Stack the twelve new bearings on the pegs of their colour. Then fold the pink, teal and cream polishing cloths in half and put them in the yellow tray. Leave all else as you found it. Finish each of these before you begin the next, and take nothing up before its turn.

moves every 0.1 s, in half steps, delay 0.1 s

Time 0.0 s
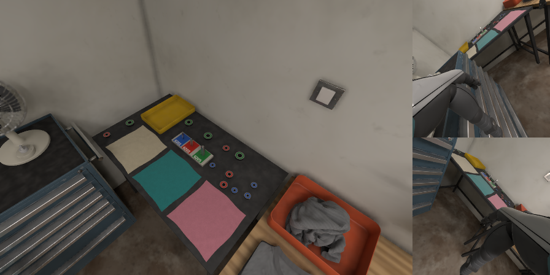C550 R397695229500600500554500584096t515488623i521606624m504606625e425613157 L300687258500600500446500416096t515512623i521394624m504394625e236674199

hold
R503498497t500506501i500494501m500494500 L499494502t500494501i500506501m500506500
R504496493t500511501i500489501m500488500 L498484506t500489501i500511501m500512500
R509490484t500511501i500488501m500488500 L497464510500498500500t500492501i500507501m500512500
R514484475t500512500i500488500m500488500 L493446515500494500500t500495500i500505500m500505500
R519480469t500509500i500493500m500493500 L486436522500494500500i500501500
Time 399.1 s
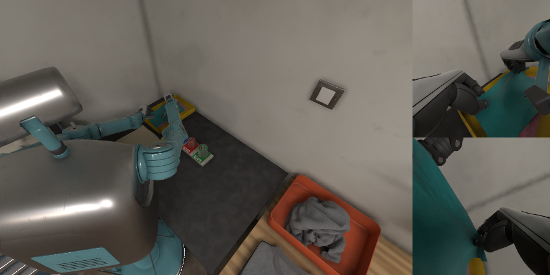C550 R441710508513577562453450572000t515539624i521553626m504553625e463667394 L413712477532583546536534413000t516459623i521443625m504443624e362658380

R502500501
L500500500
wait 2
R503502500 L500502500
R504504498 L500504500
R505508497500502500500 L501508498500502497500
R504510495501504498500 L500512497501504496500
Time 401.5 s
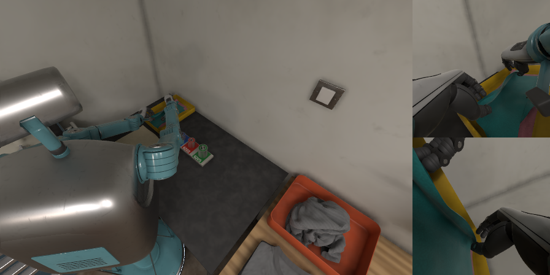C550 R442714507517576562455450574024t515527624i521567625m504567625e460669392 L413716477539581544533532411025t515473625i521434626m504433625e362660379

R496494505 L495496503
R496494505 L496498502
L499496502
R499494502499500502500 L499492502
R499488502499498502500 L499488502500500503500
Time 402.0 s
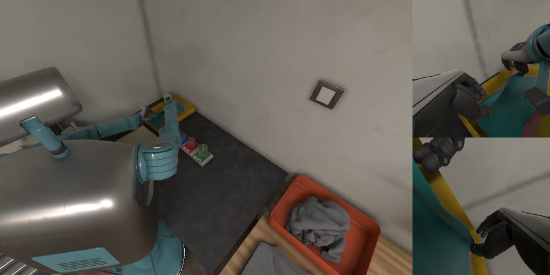C550 R441713508517576562455450574026t515526624i521568625m504567625e459667393 L412715477539581544533532411026t515474625i521433626m504433625e361659380

R497478503497498500500 L499478502499500504500
R496468505496498502500 L500468503496502505500
R496464505495498503500 L497462503495502506500
R496466505496496505500 L497464503495502506500
R497474503 L497474503
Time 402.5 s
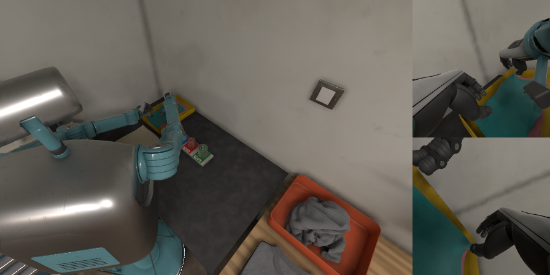C550 R440706509515579560455451575026t515526624i521568625m504567625e462667394 L412708478536584542531532410026t515474625i521433626m504433625e357656382

R499484502 L499484502499500502500
R498492499 L499492502
R500498500
hold
hold
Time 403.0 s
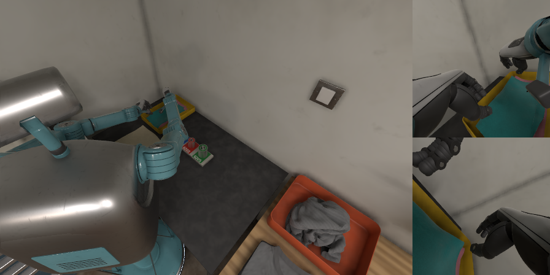C550 R440703509513579560454451574026t515526624i521568625m504567625e464666394 L411705478535585541530531410026t515474625i521433626m504433625e355654383

hold
L503500500e500488506
Le502478510
Le502476510
Le503476508
Le505476507
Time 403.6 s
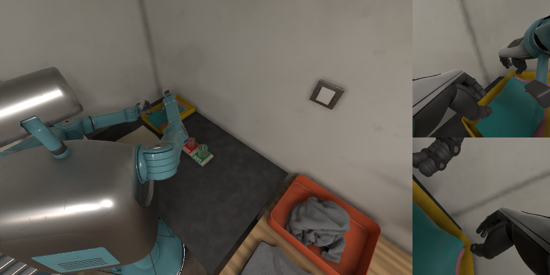C550 R440703509513579560454451574026t515526624i521568625m504567625e464667394 L412705478535584541530531410026t515474625i521433626m504433625e355651385

hold
L497500500
hold
hold
hold
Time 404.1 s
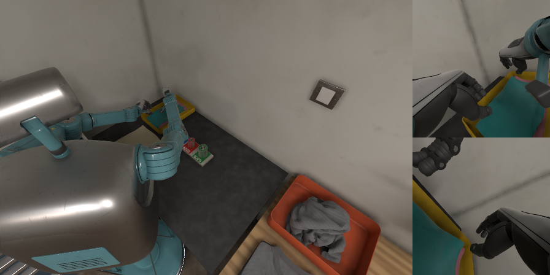C550 R440703509513579560454451574026t515526624i521568625m504567625e464667394 L411705478535585541530531410026t515474625i521433626m504433625e356648386

B499499500
B491493501
B479484502
B468476503
R504496495499500502500 B463473503
R501498498 B466475503
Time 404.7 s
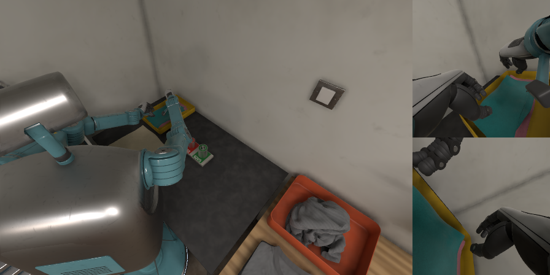C550 R448702500513579560454451574026t515526624i521568625m504567625e474666384 L419705469534585541531531410026t515474625i521433626m504433625e366648374

B476482502
B489492501
hold
hold
hold
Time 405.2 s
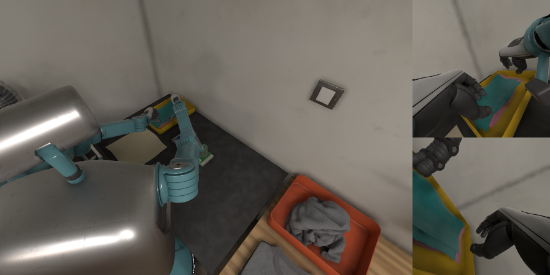C550 R454702493512579559454452574026t515526624i521568625m504567625e480666378 L426705461534585541531531410026t515474625i521433626m504433625e372648368

hold
hold
hold
R498500496t500498500i500502500m500502500 L497500495499498502500i500499500m500499500
R495498490497498500500t500492500i500508500m500508500 L494498489497498503500t500506500i500493500m500494500
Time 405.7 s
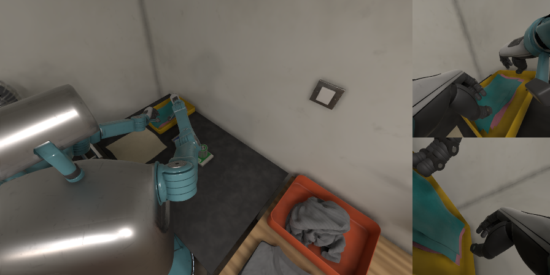C550 R454702493512580559454452574026t515526624i521568625m504567625e480666378 L426705462534585541531531410026t515474625i521433626m504433625e371648368

R492496482493494502500t500487500i500513500m500513500 L486494480495494503500t500512500i500488500m500488500e469502502
R484492476490492502500t500483500i500516500m500516500 L479494469492492506500t500516500i500484500m500484500e457508500
R477492465486490501500t500487500i500512500m500512500 L473492458488490508500t500515500i500486500m500486500
R474492457482490503500m500507500 L466492450487488510500
R471492451482488503500 L463492447487486510500
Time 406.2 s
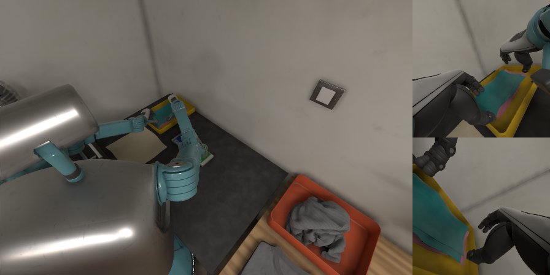C550 R451701487508584554450456575060t515509624i521585626m504584625e484669376 L421704455528588538535527411058t515489625i521416626m504416625e363648369

R471494451482488503500 L462494446485486508500e461482503
R468494451482490503500 L462496449485486508500e466480503
R469496450480490501500 L462498449484486510500
R468498449482490500500 L462500446485488508500
R465498449482490500500 L461500448485488508500
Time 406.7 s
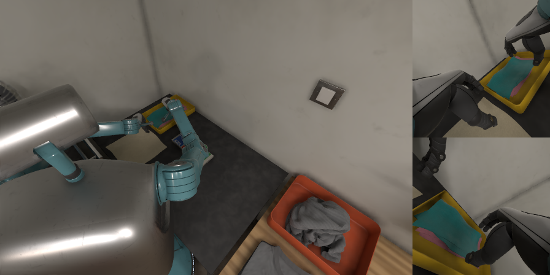C550 R442700474502592540444468576065t515507624i521587626m504587625e488673373 L411702440516594529545520413066t515494625i521413626m504413625e352644370

R457500442480492501500 L456504444485488508500
R453502438479492500500 L453506441484488507500e464490496
R450504436479492500500 L453508438482488508500
R447504436479494500500 L452508440482488508500
R445506435477494499500 L452510440484488507500
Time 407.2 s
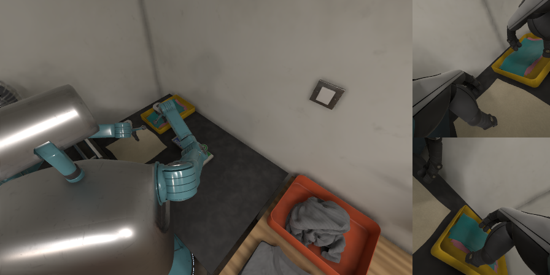C550 R430700457499597523438481576065t515507624i521587626m504587625e486675371 L398703425507598518553512416066t515494625i521413626m504413625e342642368

R448508437479494500500e485498503 L453512444485488505500
R453508444482494500500e495492506 L458514451485490505500
R461510453484494500500e499488510 L466516457488490505500
R469514465487494500500e501490511 L473518467489490504500
R480516477490494499500e498494506 L481520479492490503500
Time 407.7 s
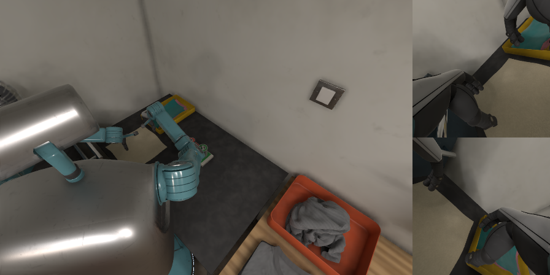C550 R417702441498600506434495575065t515507624i521587626m504587625e483675372 L386706410500600506560504420066t515494625i521413626m504413625e334643365

R489528488493494499500 L491526489494490500500
R497538495497494500500 L498530496497490500500
R498548499 L501532498499490502500
R500548500500498500500 L500530500500492500500e511512502
R500536500 L499522502
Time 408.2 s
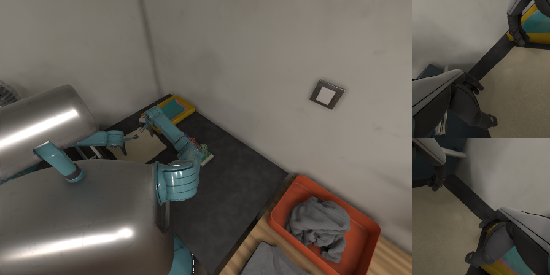C550 R414711438499600501430499572065t515507624i521587626m504587625e482676371 L384713407499600501568502426066t515494625i521413626m504413625e335647365

R500522500 L500512500500498500500
R500510500 L501506498
L500502500
hold
hold
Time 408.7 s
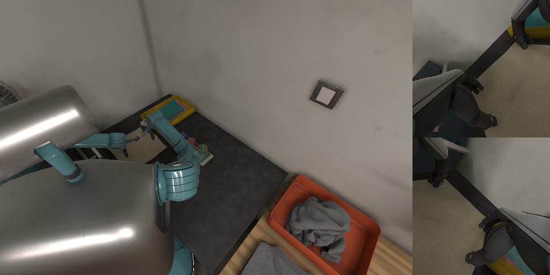C550 R414716438499600501430499571065t515507624i521587626m504587625e482677370 L384717407499600501569502428066t515494625i521413626m504413625e336648365

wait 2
R500504500 L500504500
R500508500 L498508499
R500512497 L497512497
R500516497 L497516497
R500518497 L497518497
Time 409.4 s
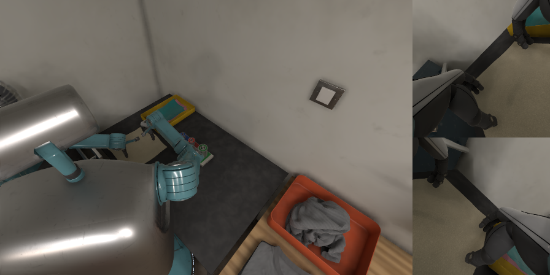C550 R414718438499600501430499571065t515507624i521587626m504587625e482678370 L383718407499600501569502428066t515494625i521413626m504413625e336649364

R497518497502498501500 L498516499498500499500
R498514499 L498514499
R500510497500500500500 L498510499
R500506500
R500502500
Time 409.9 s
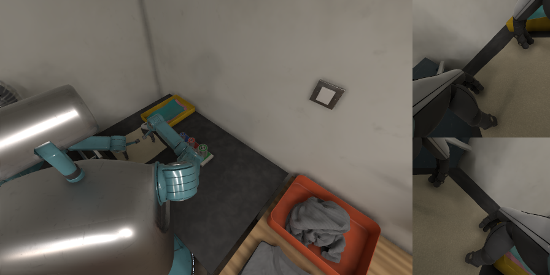C550 R414722437499600501429498571065t515507624i521587626m504587625e482679368 L383722407499600500569501428066t515494625i521413626m504413625e336651364

hold
hold
R500500500
R500502500 L500504500
R500506500 L500506500
R500508500 L500508500
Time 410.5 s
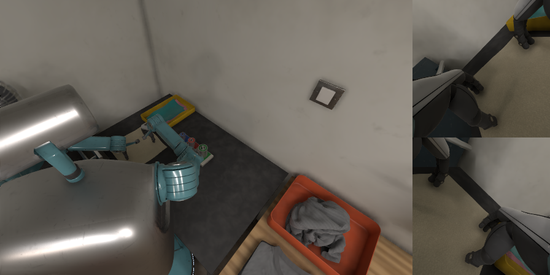C550 R414723437499600501430498571065t515507624i521587626m504587625e482679368 L383723407499600500569501428066t515494625i521413626m504413625e336651364

R500508500 L500508500
R500508500 L500508500t501501500
R500510500 Lt501497500i500502500m500502500
Lt501492500i500505500m500503500
Lt501490500i500506500m500504500
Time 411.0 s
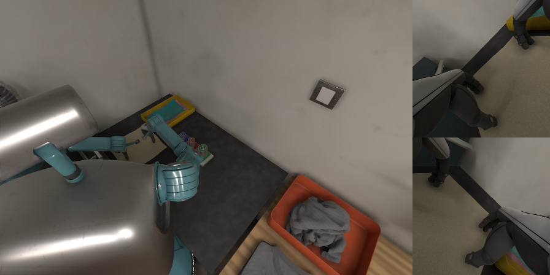C550 R414723437499600501430498571066t515506624i521587626m504587625e481679368 L383723407500600500569501428066t514494625i521413626m504413625e336652363

hold
Rm500501500
R501508498 Lt501494500i500502500
Lt501496500i500501500
Rt501501501 Lt501497500
Lt501498500i501500500
hold
Lt501498500i500499500
Rt502500500 Lm500501500
R500510500500500500500 Lt501499500
R500510500498500499500
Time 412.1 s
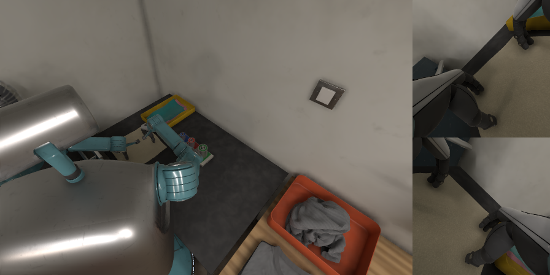C550 R414723437499600501429499571066t515506625i521587626m504588625e481679368 L383723407500600501569501428062t514493624i521416626m504415625e336652364

Rt501500500
R500508500498500499500t501504500i500497500m500498500
Rt501508500i500494500m500497500 L497506500
R499510502t500510500i500493500m500496500 Lt501497500i500501500
R497510503t500510500i500494500m500495500 L496508502
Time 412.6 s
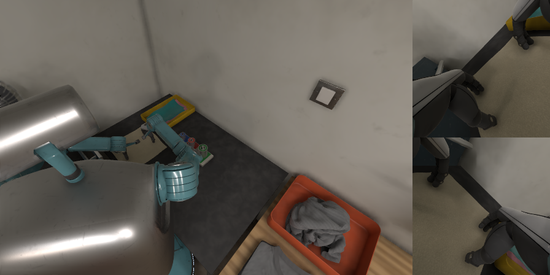C550 R413723437500600500429500571062t515508625i521583626m504587625e480679369 L383723407500600501569501428062t514494624i521417626m504416625e336652363

R497510503t500511500i500495500m500495500 L495508503t501492500i500504500m500502500
R497510503t500511499i500495499m500494499 L493508505t501488500i500506500m500503500
R497510503t501511499 L493506505t501487500i500506500m500503500
R496510505t501511499i500495500m500495500 L493508505t501488499i500506499m500504499
R496508505t501512499i500496500m500496500 L493508505t501489499i500507499m500504500
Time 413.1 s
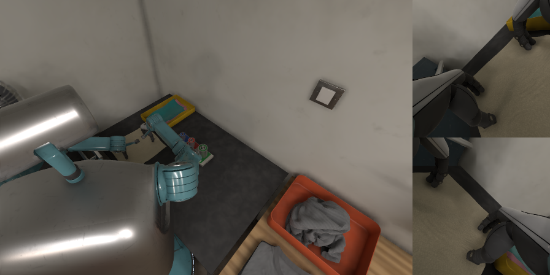C550 R413723438500600500429500571052t515511625i521577625m504581624e479678369 L382723407500600501569501428055t515489625i521420626m504419625e335652363

R496508505t501512499i500495500m500496500 L493508505t501489499i500507499m500504500
R496508505t501511499i500495499m500495500 L492506506t501489499i500506499m500504500
R496508505i500495499m500495500 Lt501489499i500505500m500504500
R496508505t500510499i500495500m500496500 L492508506t501490499i500504500m500504500
R495508503m500496500 Lt501490499i500504500m500504500
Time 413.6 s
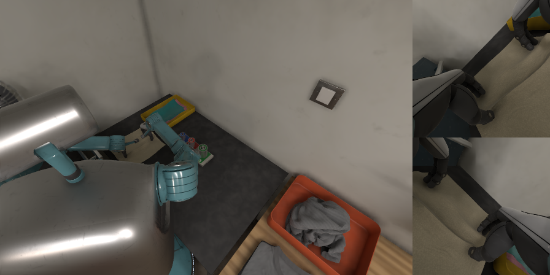C550 R412723439500600500429500571038t516519624i521571624m504574625e478677370 L381723408500600500569500428041t515482624i521428624m504424625e335651363

R495508503t500508499i500496500m500496500 L492508506i500504500m500504500
R496510505t500507499i500496499m500496500 L492506506t501490499m500504500
R496510505m500496500 L492506506t501490499i500503500m500504500
Rt500508499i500497500 L493508505t500491499i500503500m500504500
R496510505m500497500 L493508505t500492499i500503500m500504500
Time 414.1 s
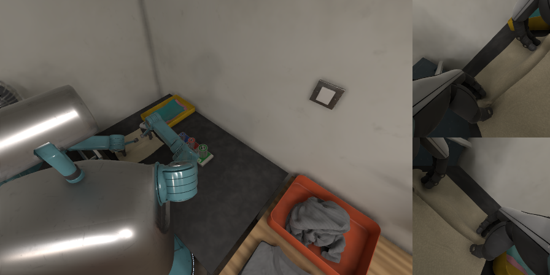C550 R411723440500600500429500571027t515524624i521565624m504569625e477677371 L380723409500600500569500428029t516476624i521434624m504430625e335651363

Ri500498500 Lt500491498i500503499
Rt500506499i500499500m500498500 L495508503t500492499m501504500
Rt500505499 Lt500496500i500501500
Rt500504499i500501500 Lt500501501i500499501m500501500
Rt500503500i500502501
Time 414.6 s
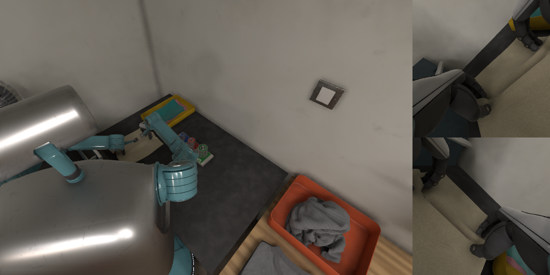C550 R411723440500600500429500571026t515524624i521564624m504566625e476676371 L380723410499600501569501428019t516470623i521437624m504434625e334651363

Rt500503500 Lt500502501
Rt500503500i500502501m500500501
R500510500t500504499i500501500 Lt500503501
R499508502m500499500 L497506500502500501500i500498501m500500501
R499508502502500501500t500506500i500499500 L496506502t500502501i500497501m500501501
R497508503t501510498i500497499m500498499 Lt500499500i501500500m501500500
R497506503t501512498i500495499m500498499 L496506502t500494499i500504499m500501499
R496508505t501513497m500497499 L495506503t501491498i500506498m500502499
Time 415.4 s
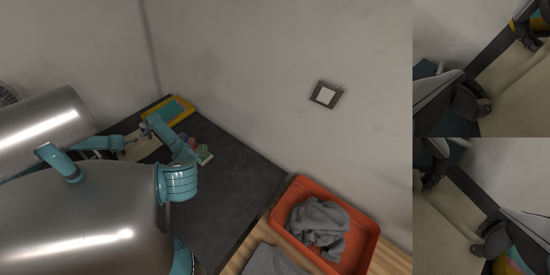C550 R410723440500600501429500571025t515524624i521563625m504565625e476676371 L380723410499600502569502428020t515470624i521436625m504435625e334651363

R496506505 L493506505
R496506505i500498500 Lm500502500
R496504505m500499500 L493504505t500494499i500502500
R496504505t500503500i500499500 L493504505
Rt500503500i500499500m500499500 L493504505i500502500m500501500
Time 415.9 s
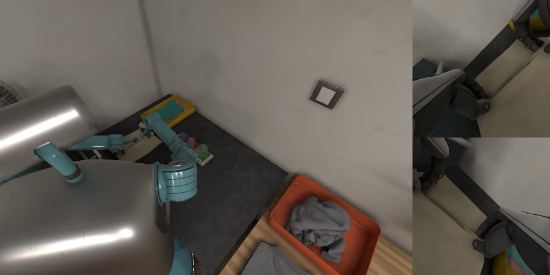C550 R410723441500600501429499571008t516536622i521557624m504561624e475676371 L379723411499600501569501428010t516464623i521441624m504437624e334651363

R497506503m500498501 Lt500495499i500503500m500502500
R497506503t500504499i500499500m500498500 L495506503t500495499
R496506505i500498500m500498500 L495504506
Rt500505499 L493506505t500495499i500502500m500502500
Rm500499500
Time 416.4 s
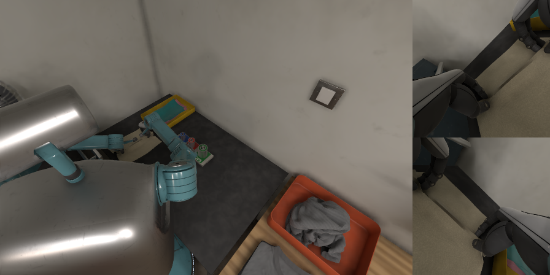C550 R409723442500600501429499571006t516536622i521556624m504559624e474675372 L378723411499600501569502428006t516462623i521444624m504439624e334651363

Ri500499500m500499500 Lt500494498i500503499m500502500
R499508502t500505499i500498500 L496506502
Rm500499500 L496504502t500493498
Rt500506498m500499500
Ri500498499m500498500
Rt500507498 Lm500501500
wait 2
R500504500 L499500502
R500500500 L500496500
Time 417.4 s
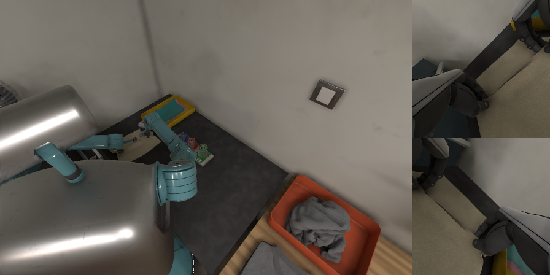C550 R409723442500600501429499571003t516537623i521555624m504556624e474675372 L378723412499600502569502428002t516460623i521445624m504442624e334651363

R503494500 L501492498
R505488497i500497499 L503488497
R508486494 L505484494
R509488492 L508486491
R508488491 L509488492
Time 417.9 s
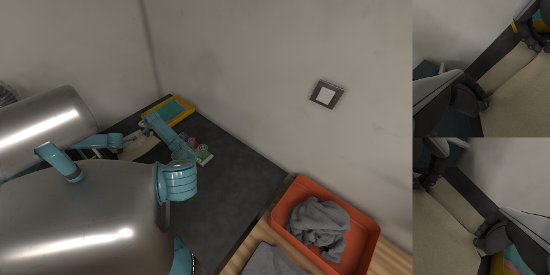C550 R410721441500600501429499571001t516540622i521555624m504556624e476676372 L378721411499600501569502428001t516460622i521445624m504442624e333650363

R508490491 L511490491
R509492492 L511492491
R509494492 L508496491
R507496492 L507496492
R505498494 L505498494
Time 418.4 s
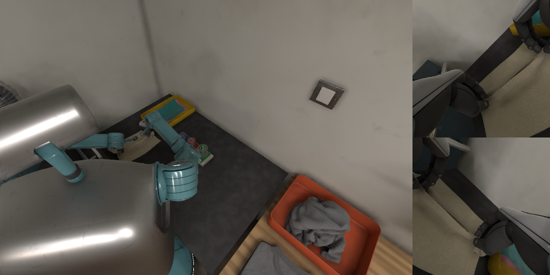C550 R412718439500600501429499571001t516540622i521555624m504556624e479677370 L381718409499600502569502428001t516460622i521445624m504442624e334650363

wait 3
R500500500
hold
Rt500498501i500503501m500504501 L500500500t500502500i500498500m500497500
Rt499488502i500512502m500512502 L500498500t500513502i500488502m500490501
R500498500t499481502i500518501m500515501 Lt499520502i500482502m500485501
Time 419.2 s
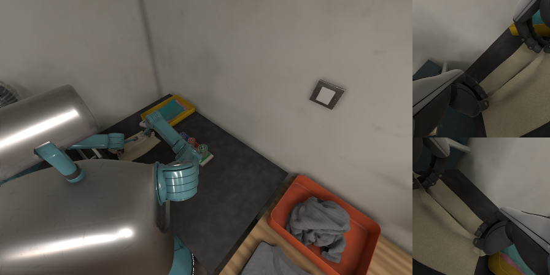C550 R413718438500600501429499571008t516537623i521559625m504561625e480677370 L382718408499600501569502428008t516463623i521441624m504438625e334650364

Rt499483501i500515500m500514500 Lt499518502i500485501
R500500500i500509500m500508500 Lt500511500m500493500
hold
Rt500498500
hold
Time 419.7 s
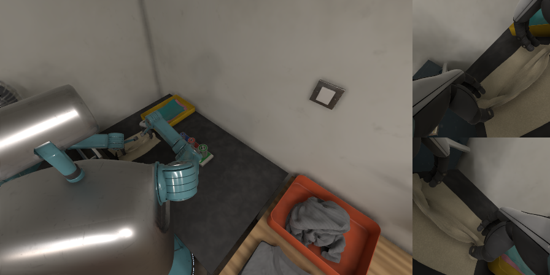C550 R413718438500600501429499571039t515520624i521574625m504574625e480677370 L381718408499600501569502428040t515481624i521426625m504426625e334650364

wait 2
R500498500
L500498500
hold
R500498500 L500498500
R500496500 L500498500
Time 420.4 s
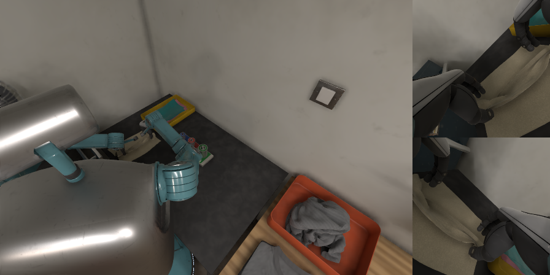C550 R413718438500600501429499571040t515519624i521574625m504574625e480677370 L381717408499600501569502428040t515481624i521426625m504426625e334649364

L500496500
hold
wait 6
R501498498t500497500i500502500m500503500 Lt500502500i500497500m500498500
Ri500503500 Lt500503500m500497500
R503496497t500492500i500508500m500508500 L501498498t500508500i500492500m500492500
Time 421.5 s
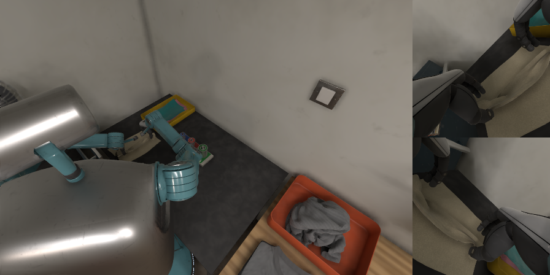C550 R413717438500600501429499571041t515519624i521575625m504575625e480677370 L381717408499600501569502428041t515481624i521425625m504425625e334649364

R504494495 L501496498
R504494495 L500494500
R504494495
R504494495 L500496500
hold
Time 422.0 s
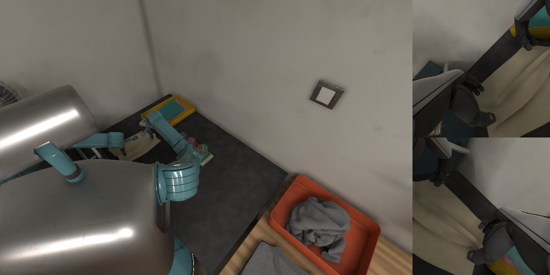C550 R414716437500600501429499571056t515511624i521583625m504583625e482678370 L382716408499600501569502428056t515489624i521418625m504417625e334649364

R501502498 L500502500
R500506500 L500508500
R500514500498500499500 L500514500
R500522497 L500520500
R501524498 L500524500e506506500
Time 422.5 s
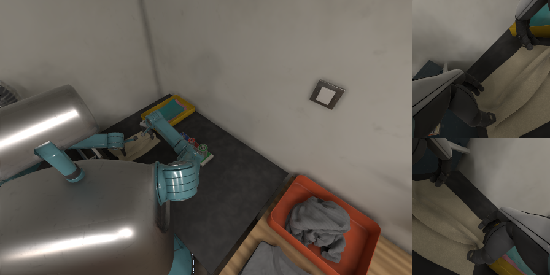C550 R414717437500600500429500571056t515511624i521583625m504583625e482678370 L382717408499600501569502428056t515489624i521418625m504417625e334650364

R500524500 L500522500
R500518500 L500516500
R500512500 L498512499
R500504500
hold
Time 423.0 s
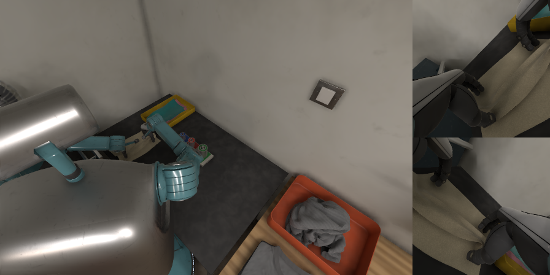C550 R414722436500600500429500571056t515511624i521583625m504583625e481679368 L382722408499600501569502428056t515489624i521418625m504417625e335651363

hold
hold
R500502500 L500502500
R500506500 L500506500
R500508500 L500508500
R500508500 L500508500
